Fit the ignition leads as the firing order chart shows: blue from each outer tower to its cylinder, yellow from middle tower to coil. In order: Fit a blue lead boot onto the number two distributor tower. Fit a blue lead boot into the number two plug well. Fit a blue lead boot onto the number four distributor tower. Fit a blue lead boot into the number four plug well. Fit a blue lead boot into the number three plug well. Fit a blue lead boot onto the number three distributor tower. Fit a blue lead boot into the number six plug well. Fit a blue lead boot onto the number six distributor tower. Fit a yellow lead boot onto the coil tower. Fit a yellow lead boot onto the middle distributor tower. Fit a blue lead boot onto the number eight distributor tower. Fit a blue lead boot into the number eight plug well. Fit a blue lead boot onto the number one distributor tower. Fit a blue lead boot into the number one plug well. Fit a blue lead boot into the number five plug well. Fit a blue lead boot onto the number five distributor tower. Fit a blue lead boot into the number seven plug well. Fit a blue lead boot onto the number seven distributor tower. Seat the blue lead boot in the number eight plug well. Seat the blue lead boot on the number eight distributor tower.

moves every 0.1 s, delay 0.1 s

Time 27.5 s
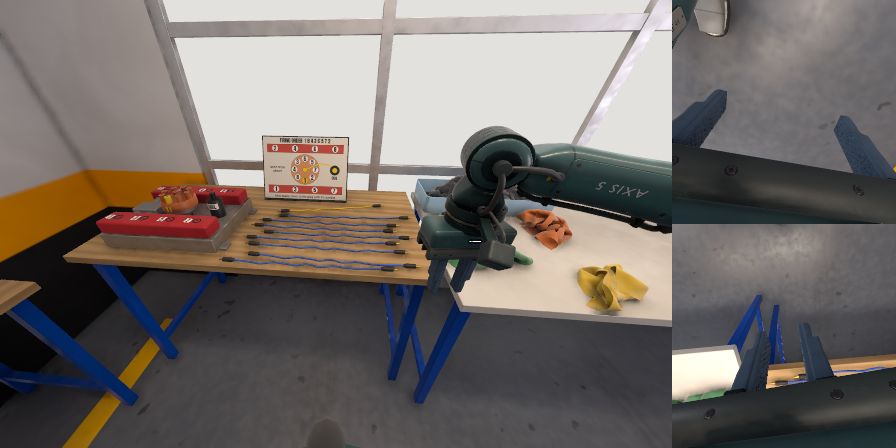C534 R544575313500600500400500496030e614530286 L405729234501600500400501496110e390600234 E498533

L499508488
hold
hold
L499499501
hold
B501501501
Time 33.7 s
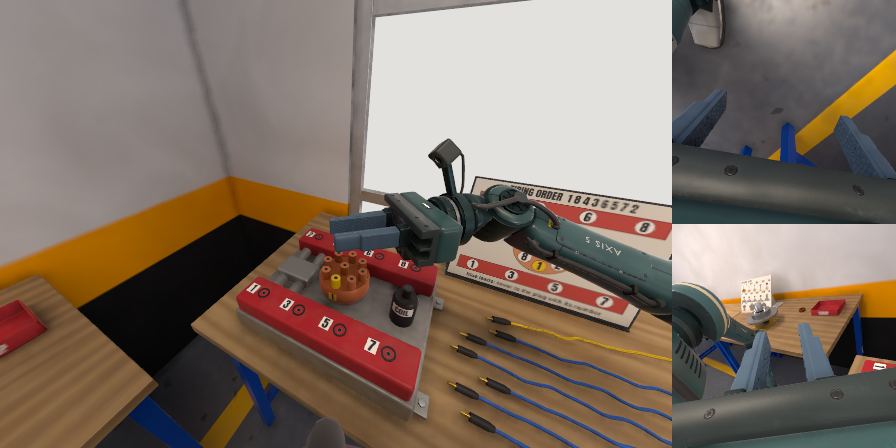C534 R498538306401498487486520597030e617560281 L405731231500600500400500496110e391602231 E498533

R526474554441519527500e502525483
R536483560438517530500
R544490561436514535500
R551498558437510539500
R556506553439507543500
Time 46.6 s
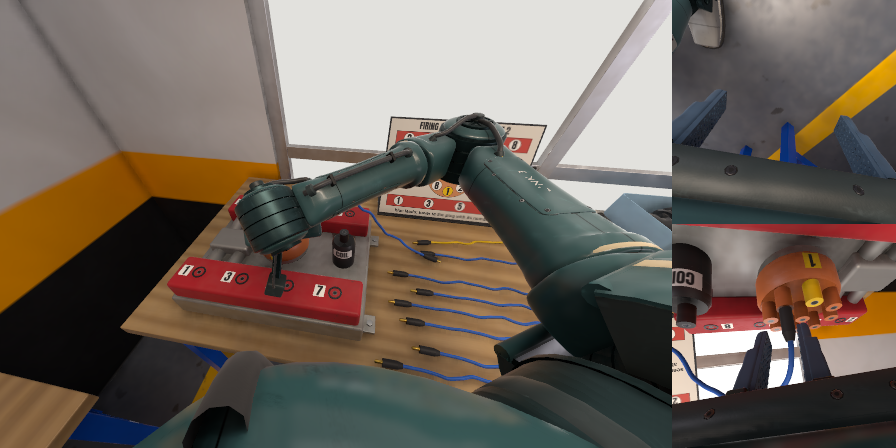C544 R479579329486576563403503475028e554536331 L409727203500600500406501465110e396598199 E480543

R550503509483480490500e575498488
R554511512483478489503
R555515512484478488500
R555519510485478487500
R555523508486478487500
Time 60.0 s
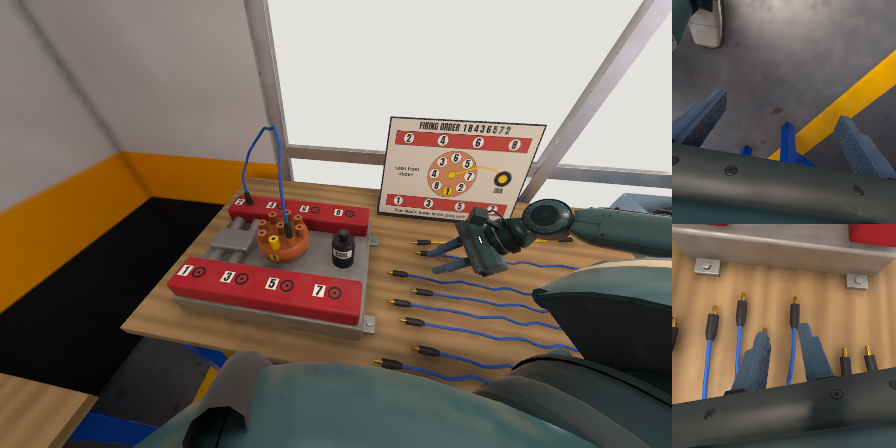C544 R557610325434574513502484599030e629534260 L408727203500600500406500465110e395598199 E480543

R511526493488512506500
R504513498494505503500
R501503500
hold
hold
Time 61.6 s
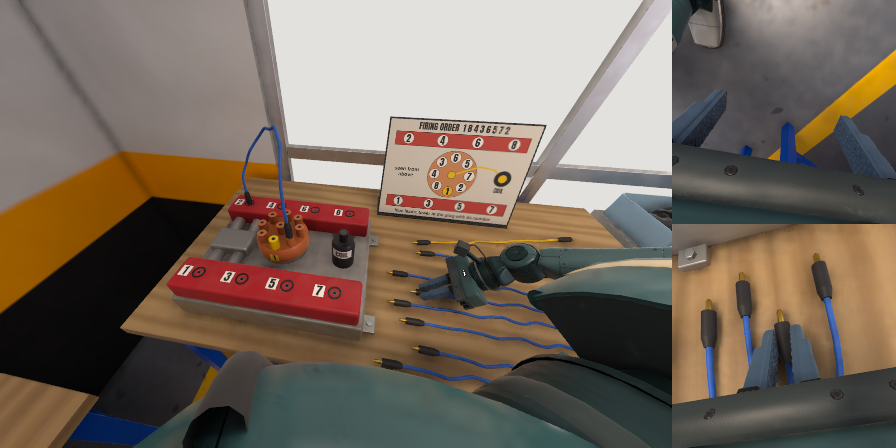C544 R552628322430571510514500599015e627539274 L408727203500600501406500465110e395598199 E480543

R493486502501498499500
R487469504502494497500
R479459505504486493500
R471456506507478489500
R463458506510475487500
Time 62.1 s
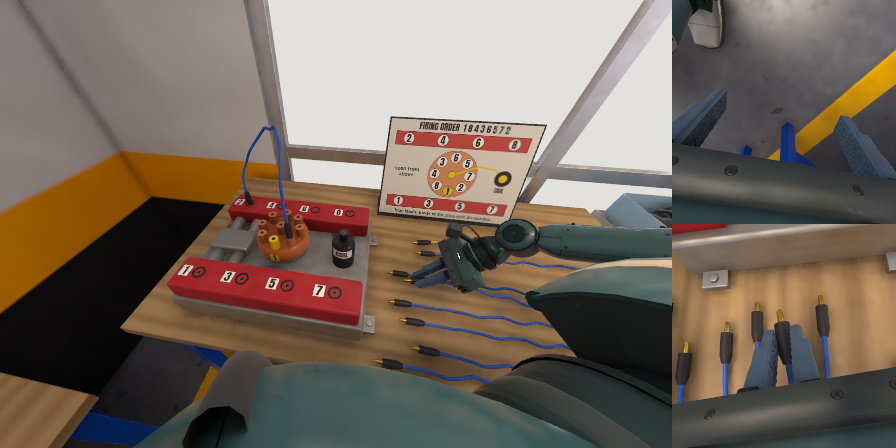C544 R545615324435576503498495600015e627538273 L408727203500600500406500465110e395598199 E480543

R457462505511475487500
R453468502513476488500
R450473500514476488500e471508555
R447478498515477488500e460503560
R445481497516477489500e452499559
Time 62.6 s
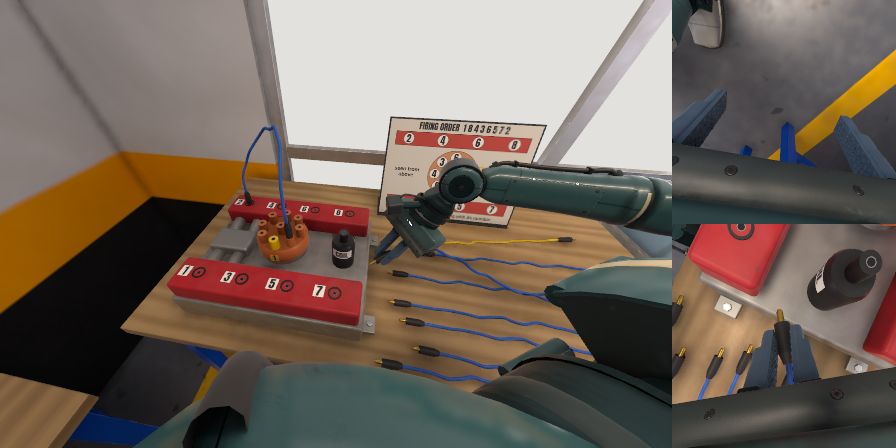C544 R520597325456590498450478584015e617543295 L408727203500600500406500465110e395598199 E480543

R444484497518478489500e442495556
R443486497519479489500e432490551
R443487497520481488500
R444487499521482488500
R444487502522483487500
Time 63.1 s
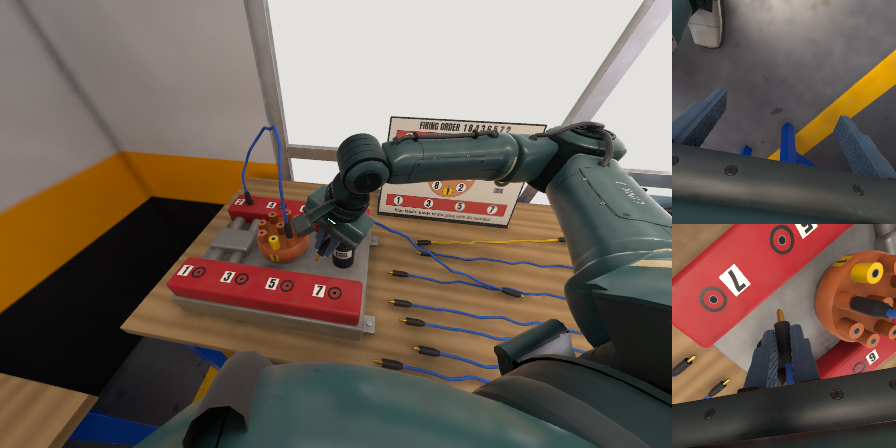C544 R490588324475595518417469547015e583539324 L408727203500600500406500465110e395598199 E480543

R446487506522484486500e419476511
R449485511523486486500e425473501
R454484517523487485500
R460485527523488484500
R467489535522490484500
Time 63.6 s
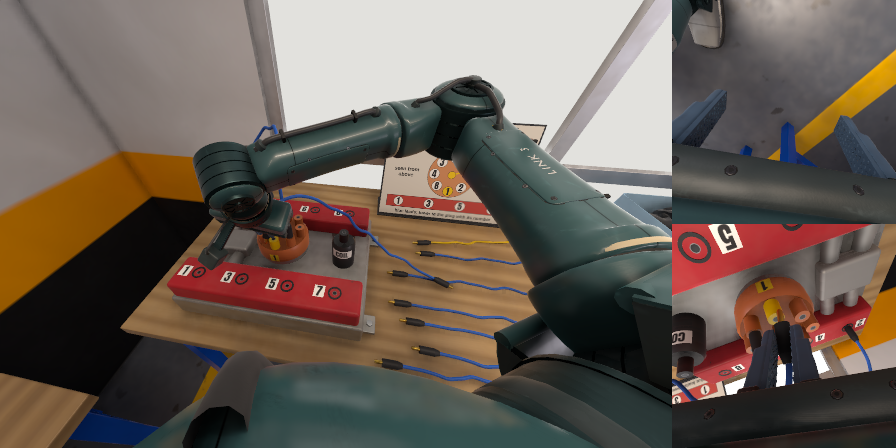C544 R462580331491584553402483510015e541527329 L408727203500600500406500465110e395598199 E480543

R480499537517493488500
R492508534512496492500e486499495
R499508521506498496500
hold
hold
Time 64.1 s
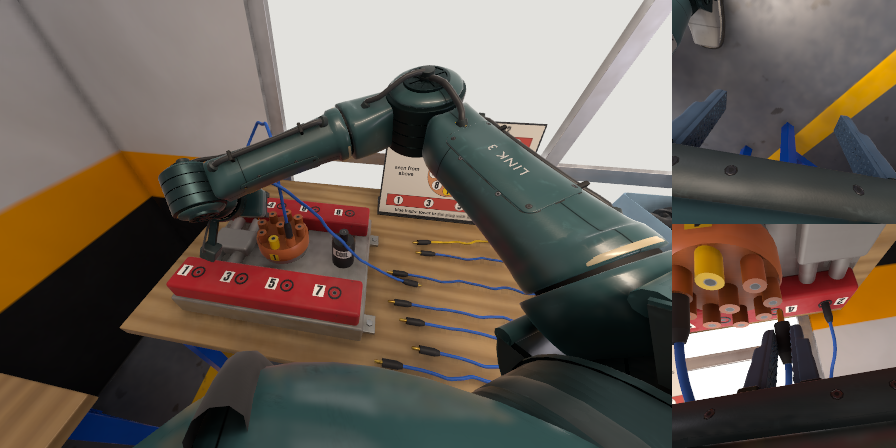C544 R454580346498570571400499499015e526523325 L408727203500600500406500465110e395598199 E480543

hold
hold
hold
R500500500500500499500
hold
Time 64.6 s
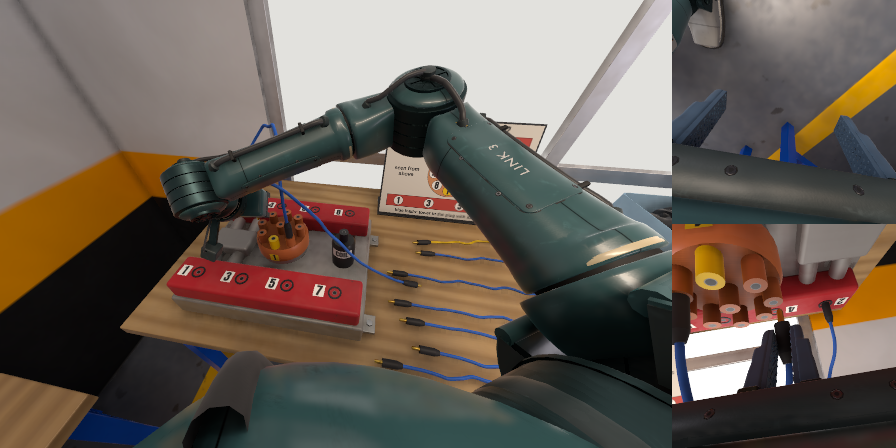C544 R455580346498570571400498499015e527523325 L408727203500600500406500465110e395598199 E480543

hold
R502502502
R504503503
R504504502
R502503500
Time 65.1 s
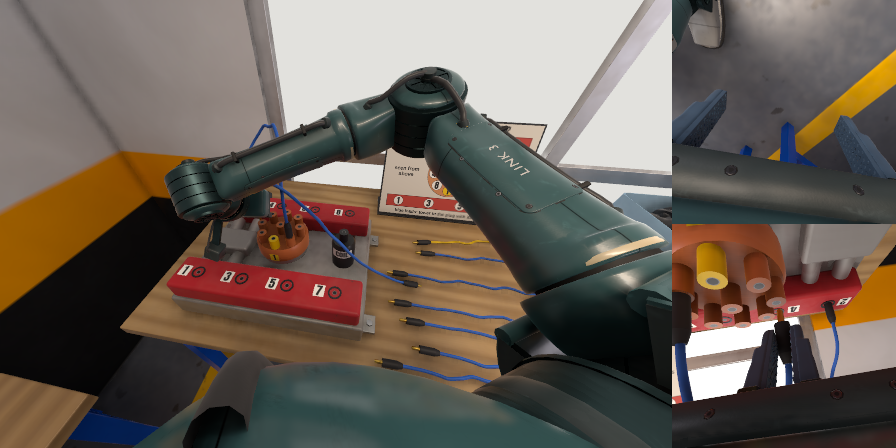C544 R456581347499570571400499499015e527523325 L408727203500600500406500465110e395598199 E480543

R500503500
R500505500
R500507500
R500509500
R500506500
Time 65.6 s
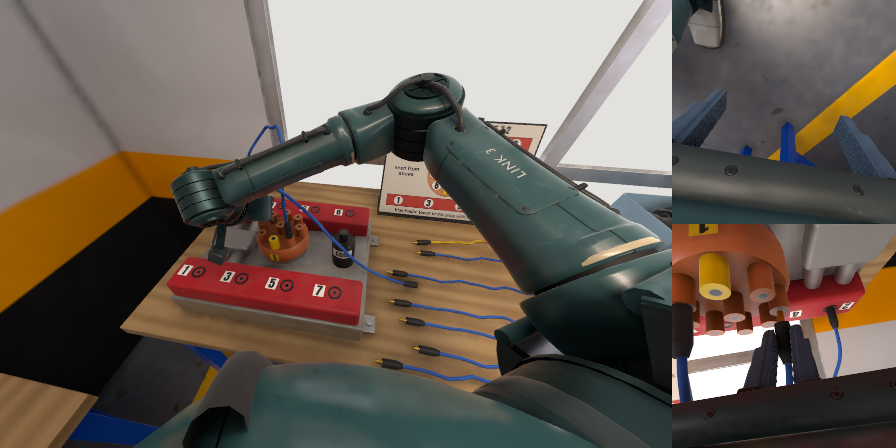C544 R456584347499570571400499499015e527525325 L408727203500600500406500465110e395598199 E480543

hold
hold
R500509500
R500515500
R500516500
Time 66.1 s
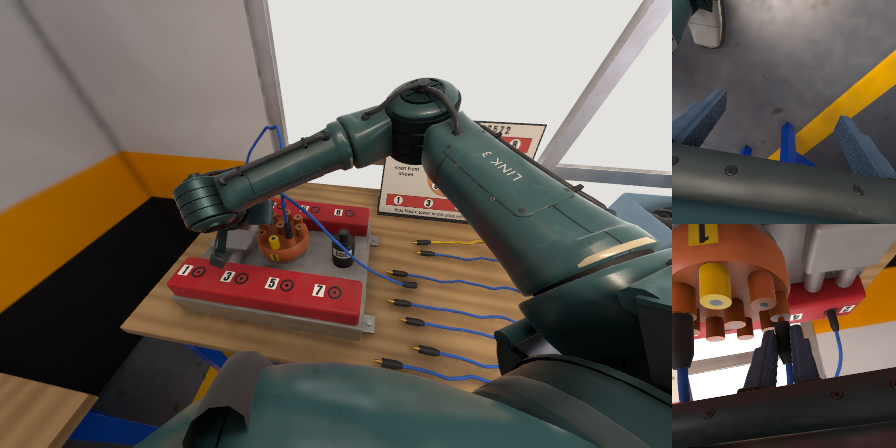C544 R456586347499569572400499499015e526527326 L408727203500600501406500465110e395598199 E480543

R501518500
hold
R501513500
R500507500
R500501501
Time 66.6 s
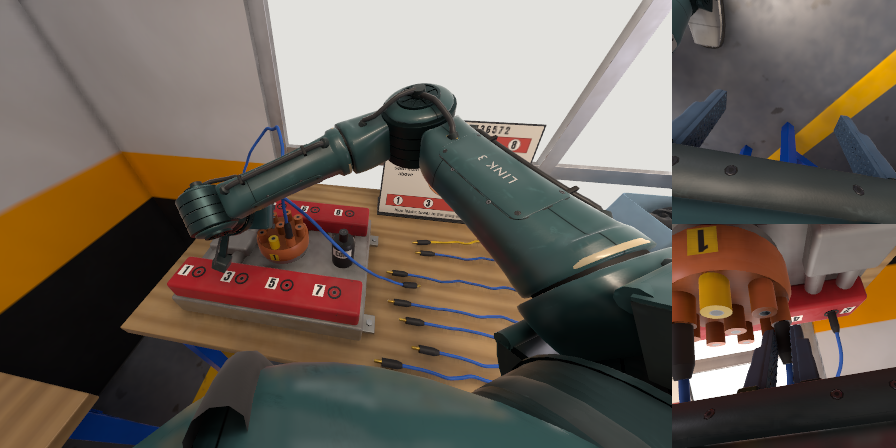C544 R456587347498568573400499499015e526528326 L408727203500600501406500465110e395598199 E480543

R500500501497500500500
hold
hold
hold
R500499501500500500513
hold
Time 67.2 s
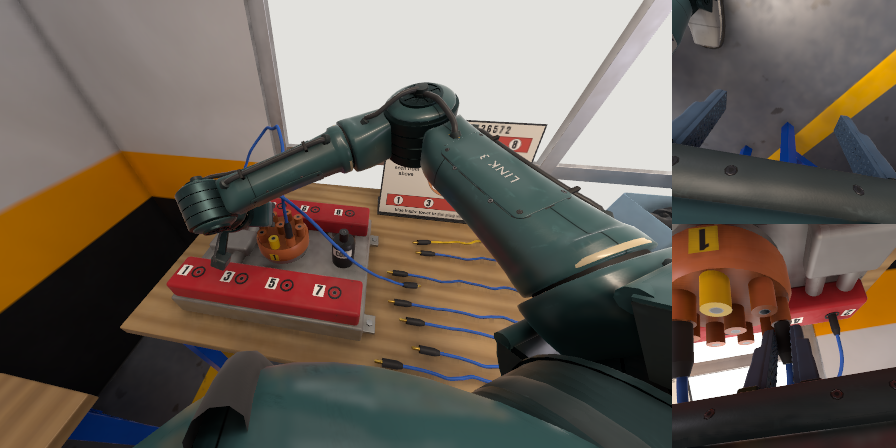C544 R456587347499570571400499499015e527527326 L408727203500600500406500465110e395598199 E480543

R500500500
hold
R500494493e498493498
R500482482
R506476468496496497500
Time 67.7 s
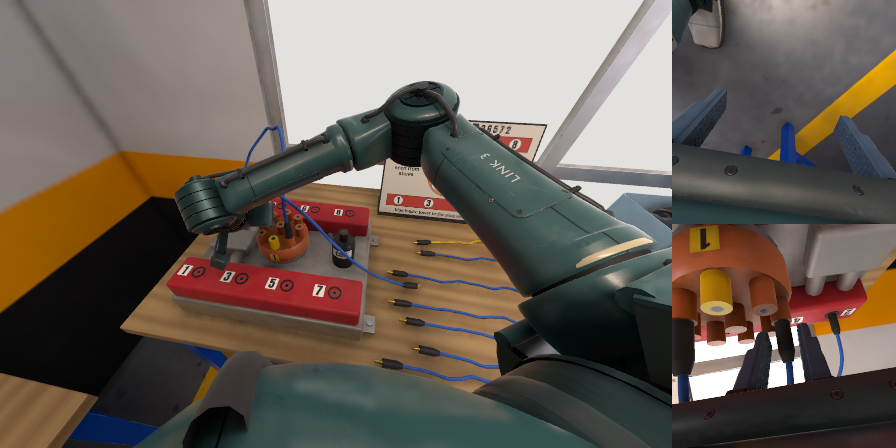C544 R456585344499570571400499499028e526524325 L408727203500600500406500465110e395598199 E480543

R516478456489489493500
R528485456484484489500e527485504
R538491462483480488500e538488506
R544495471483478488503
R548499479483477487500
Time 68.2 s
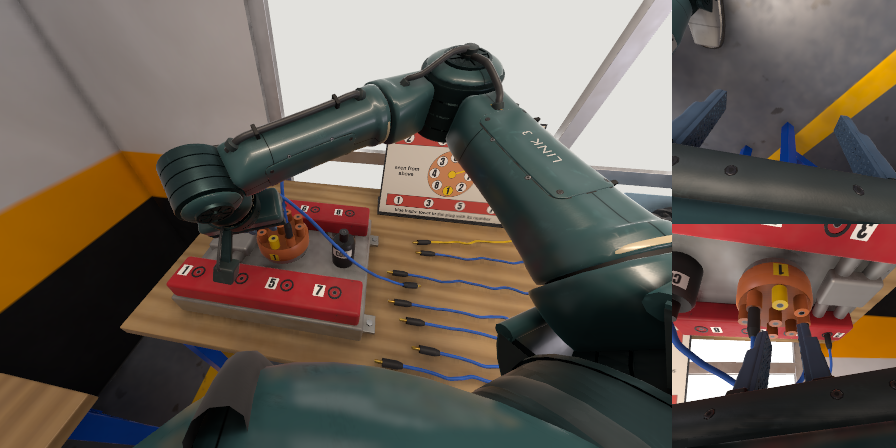C544 R467576325496583555404511476028e538518326 L408727203500600500406500465110e395598199 E480543

R550503487484476487500
R550507493485475488500
R552511497486475488500
R552515501487475488500e554514492
R552520504488474488500e549514488
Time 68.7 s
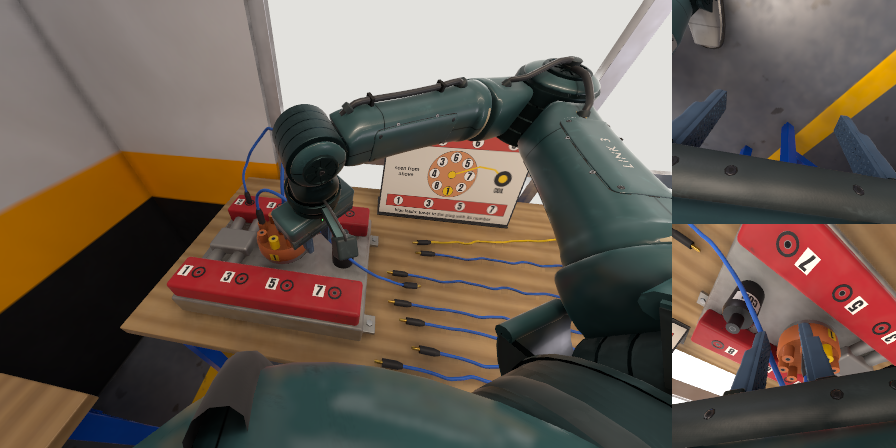C544 R494578319498596528429518432031e567523327 L408727203500600500406500465110e395598199 E480543

R551525505488474488500
R551530506489474487500
R549535508490474487500
R547539508491474487500
R545542507492474487500
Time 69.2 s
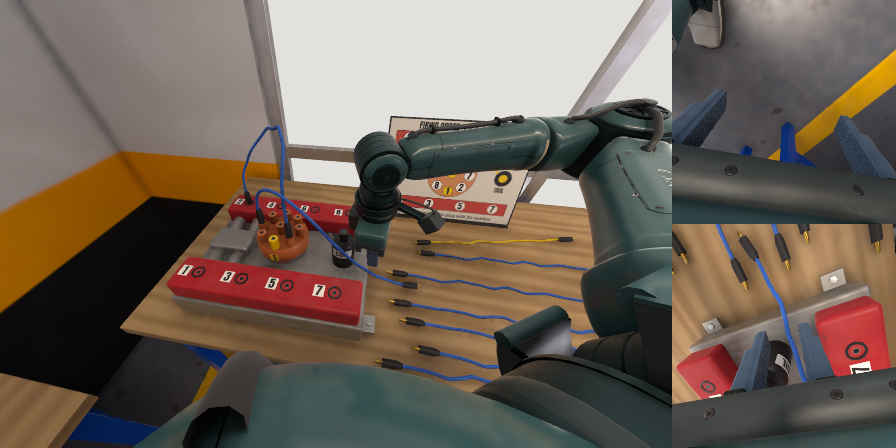C544 R522593322513599508474511404031e590532320 L408727203500600500406500465110e395598199 E480543

R540540506493476487500e512512493
R532534506494480489500e507509496
R520522504496487493500e503506498
R508510501
R501502500
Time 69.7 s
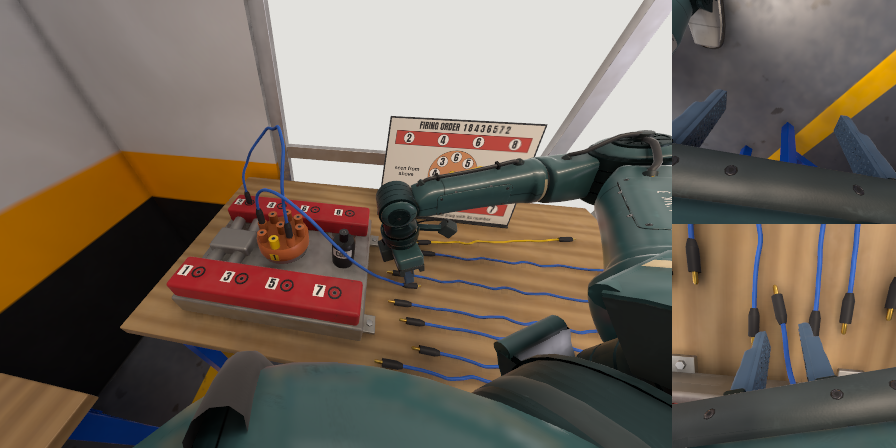C544 R542612325531595504515499401031e597539316 L408727203500600500406500465110e395598199 E480543

hold
hold
R505511503501499494495
R511523505502499489500
R513528505502500490500
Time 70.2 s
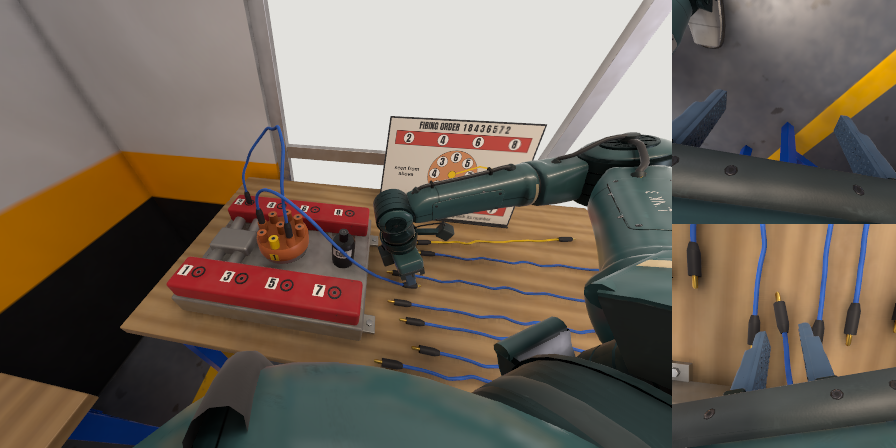C544 R543615326536593505516500401031e596540318 L408727203500600500406500465110e395598199 E480543

R512526504502500493500
R509521502
R507516501
R504509501500500500475
hold
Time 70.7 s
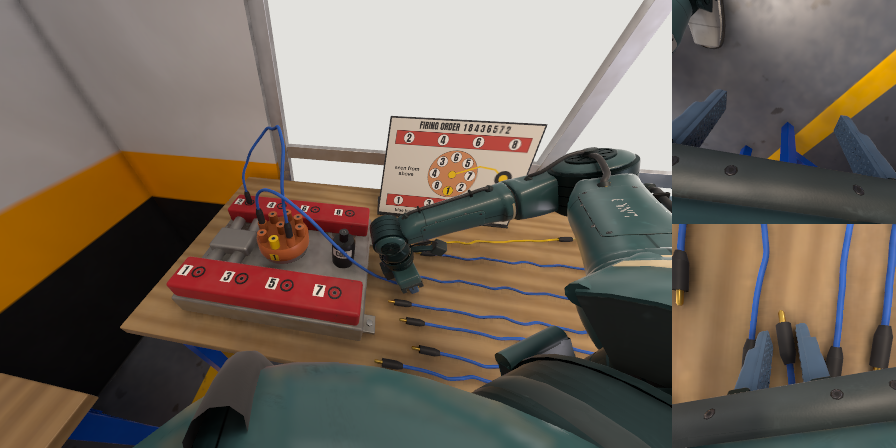C544 R548627327544589507516500401017e592546319 L408727203500600500406500465110e395598199 E480543

hold
hold
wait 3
R494484502500500501500
R486469507500501505500e502483500
R475463517501504514500
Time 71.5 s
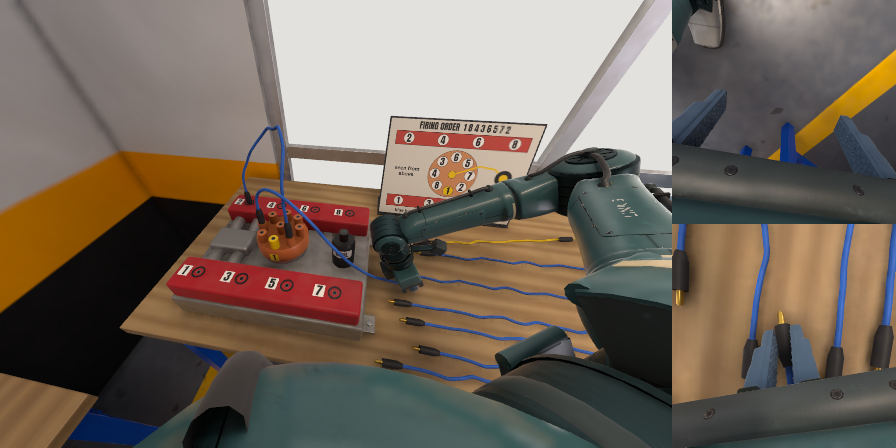C544 R546623328543590507516501401015e592542319 L408727203500600500406500465110e395598199 E480543

R465463528501506523500
R460464533501507527500
R458465535502508528500
R456466535502508529500
R454467536502509529500
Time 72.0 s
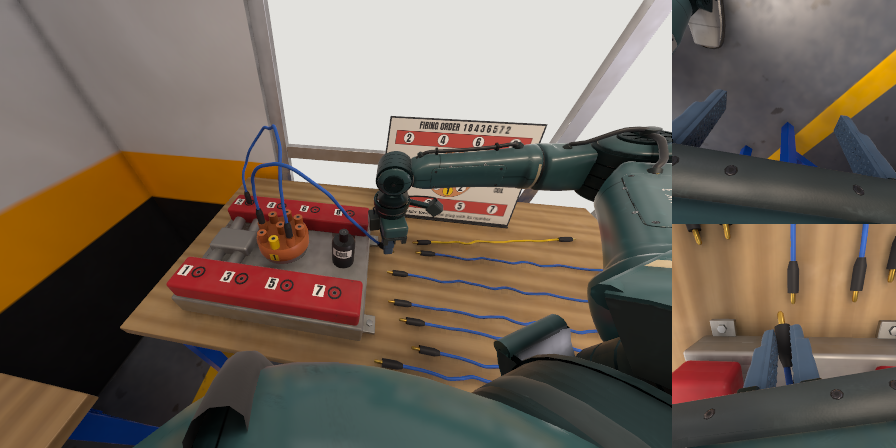C544 R526603344500600506501506400015e597537316 L408727203500600500406500465110e395598199 E480543

R451471534502510528500e494498504
R448475532502509527500
R444480530502509524500
R442487527502509522500
R440495525502509519500
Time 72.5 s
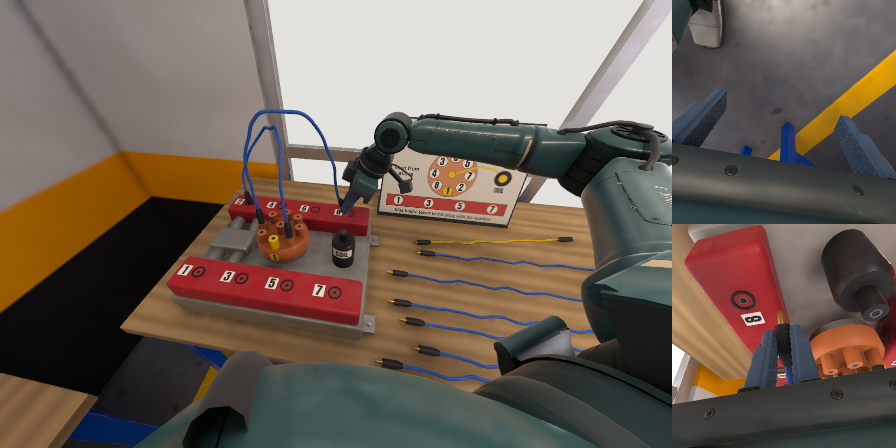C544 R497589362454588513481504402015e589539322 L408727203500600500406500465110e395598199 E480543

R441501523502508516500
R441506522502507513500e459510516
R443510521502506510500
R453512519501504506500
R467513515501502503500
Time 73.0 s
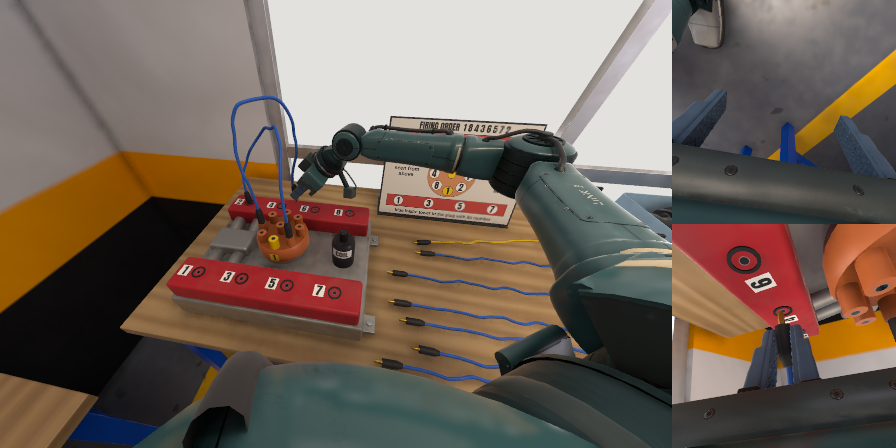C544 R468589373436574522469501405015e571544328 L408727203500600500406500465110e395598199 E480543

R483509509501501502500
hold
R500502500
R500502499
hold
